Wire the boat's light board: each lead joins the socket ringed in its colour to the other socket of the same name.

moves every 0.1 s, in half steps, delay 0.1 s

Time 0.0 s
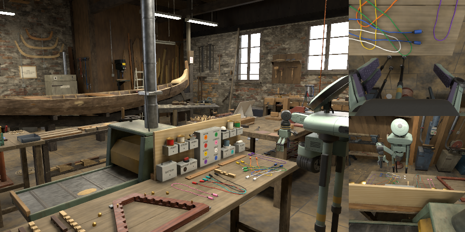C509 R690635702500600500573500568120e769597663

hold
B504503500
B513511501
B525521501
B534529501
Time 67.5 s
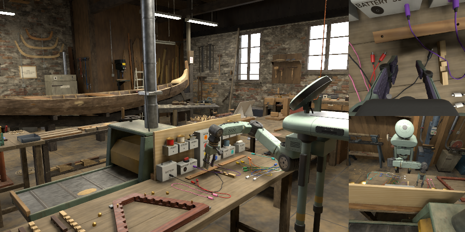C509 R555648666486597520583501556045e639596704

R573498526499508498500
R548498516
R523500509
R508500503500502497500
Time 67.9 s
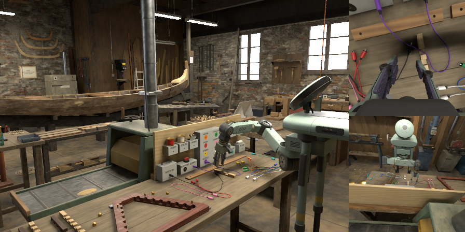C509 R572647672487597520586501551045e656597708

hold
hold
hold
hold
hold
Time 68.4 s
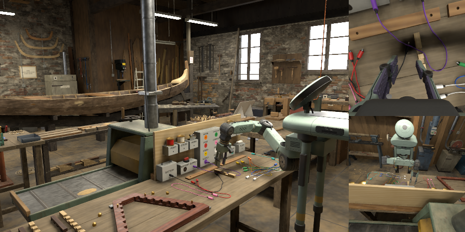C509 R572647672488597520586500550045e655597708

R500500500500500500481
hold
hold
hold
hold
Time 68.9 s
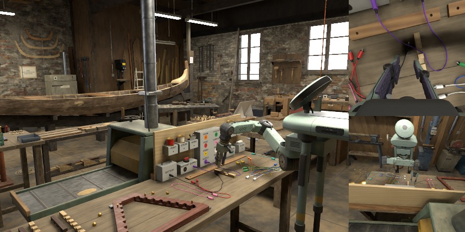C509 R572647672488597520586500550026e655597708

hold
R497506503500502500500
R495518507500508500500
R492534512500518500500
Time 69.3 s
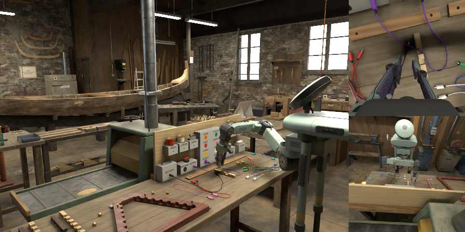C509 R572648673489597520587500549026e655597708

R487550519500526500500e487508501
R483560520500528500500e483512502
R486558517500524500500e484516503
R491548511498516501500e488518505
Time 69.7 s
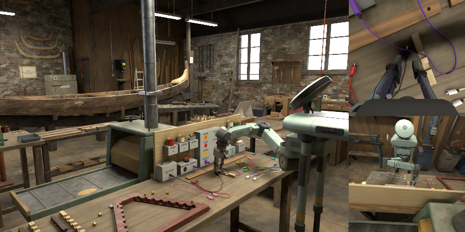C509 R569660677493597522595500531026e651600709

R497538505
R500528503
R500518500
R500510500
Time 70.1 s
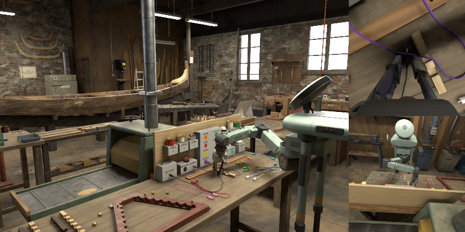C509 R568666677493597522596500528026e651602710

R502504499
hold
R502502499502500499500
hold
hold
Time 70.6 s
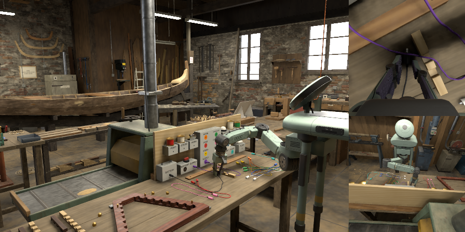C509 R568667677493597522596501528026e651603710

R500502503
R498502504
hold
hold
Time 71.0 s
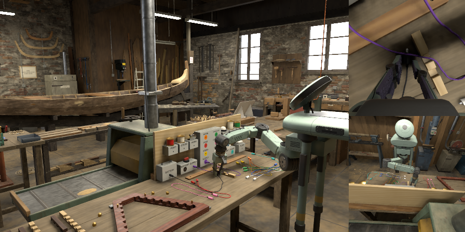C509 R568667678493597522596500528026e650603710

hold
R501502502500500500482
hold
hold
hold
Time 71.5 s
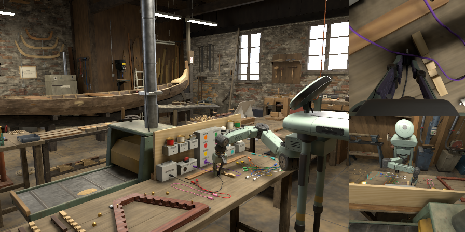C509 R568667678493597522596501528018e651603710

hold
hold
hold
hold
R506490482
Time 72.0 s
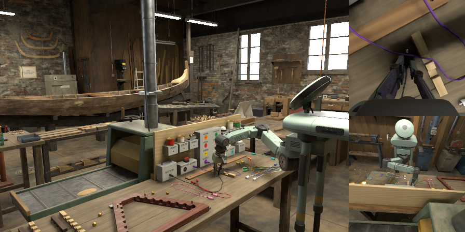C509 R568667678493597522596500528013e651603710

R510474465
R505450466500498500500
R491434481500498500500e490468485
R464444489500492500500e474472483
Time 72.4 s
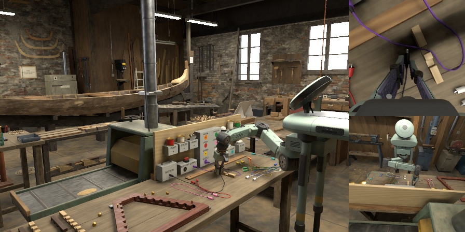C509 R569658672493597522596500529013e649599708

R436464490500482500500
R408480492500472500500
R389488491501464502500
R378496494501460502500e414516468
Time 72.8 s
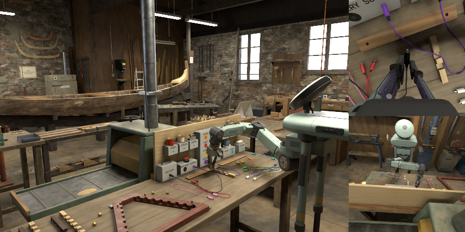C509 R554652670490597520590500543013e640598705

R377504498501460502500e420518466
R387518510503468503500e428526469
R407532517501476504500e446532478
R438530520501484504500
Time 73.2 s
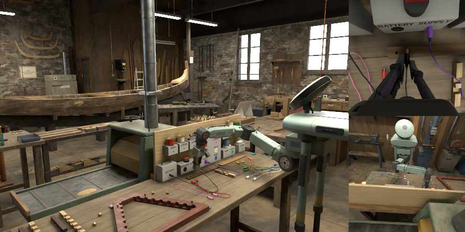C509 R528655671485597517575500566013e620604696

R471522515
R491510508
R497504503
hold
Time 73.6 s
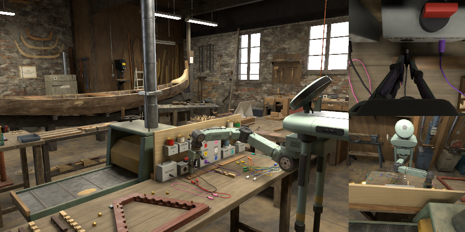C509 R524658673483597517573500568013e618606696

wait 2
R498500504499498498500
R494500508499496498500
R489502512499494498500
R486502515500492500500
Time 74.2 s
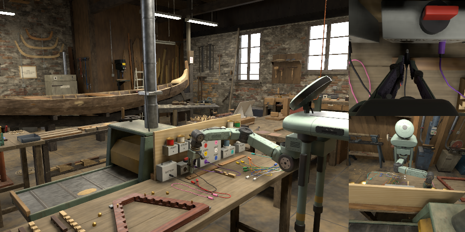C509 R523658674484597517572500569013e618606696

R488500516
R488498513
R489500512
R488502513503500500500
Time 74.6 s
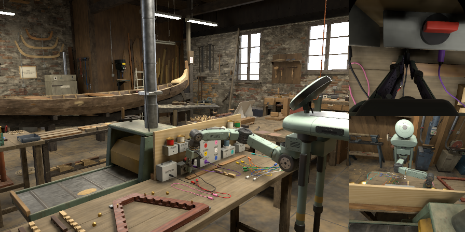C509 R520658677483597516570500572013e616608695

R486502517505500503500
R484504519507500508500
R483504523
R484504522
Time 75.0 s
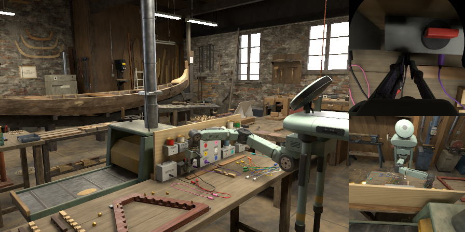C509 R519658678483597517570500572013e615608695

hold
hold
R494504508501500502500
R500502503499500498500e502492499
